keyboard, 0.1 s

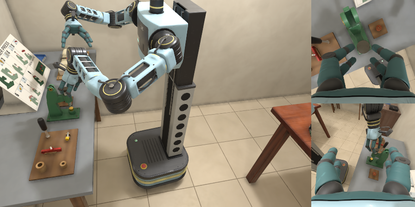R -377 472 982, 33 46 -83, -89 -15 -44, 112, tips 19 -66 131, 19 66 131, -19 66 131, -19 -66 131. L -392 625 787, -39 91 10, 23 0 97, 37, tips 18 27 131, 19 -26 131, -19 -25 131, -19 25 131. Base. Camera 1574, 3 66 75, 100 -4 0

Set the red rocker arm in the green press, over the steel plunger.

L> w1
